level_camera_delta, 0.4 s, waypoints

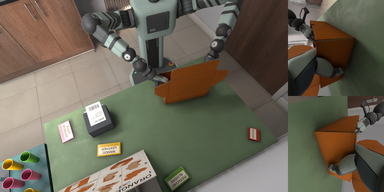R 38 795 492, 11 82 -57, 98 1 20, 16, tips 12 25 104, 18 53 105, 4 54 105, -11 54 102. L 248 798 545, 17 81 -55, 97 -5 23, 8, tips 12 -25 105, 17 -46 106, 4 -46 104, -11 -46 102. Base. Camera 821, -7 86 51, 100 9 0

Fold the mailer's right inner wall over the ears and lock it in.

R500503500500500499505t501497501i500502501m500501500r500502500 L500503500499500500514t500507499i501490499m500492500r500490500 B500500500
